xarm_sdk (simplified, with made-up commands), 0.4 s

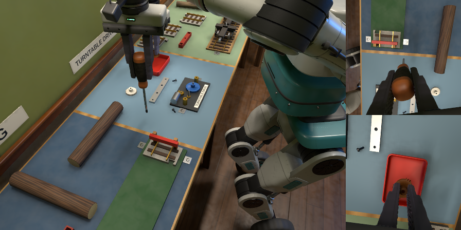R 511 -249 878, 0 0 -100, 92 -40 -1, 14. L 521 119 1055, 0 0 -100, 98 -18 0, 29. Base. Camera 450 640 1455, -1 -68 -73, -100 3 -2
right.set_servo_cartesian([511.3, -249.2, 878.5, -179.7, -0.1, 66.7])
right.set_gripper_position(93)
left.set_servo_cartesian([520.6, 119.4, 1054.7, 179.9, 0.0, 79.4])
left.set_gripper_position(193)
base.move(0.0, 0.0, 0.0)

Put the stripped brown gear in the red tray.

right.set_servo_cartesian([511.9, -248.7, 872.9, -179.9, 0.0, 66.6])
right.set_gripper_position(0)
left.set_servo_cartesian([520.4, 119.5, 1055.0, 180.0, 0.0, 79.4])
left.set_gripper_position(0)
base.move(0.1, 0.2, 0.0)
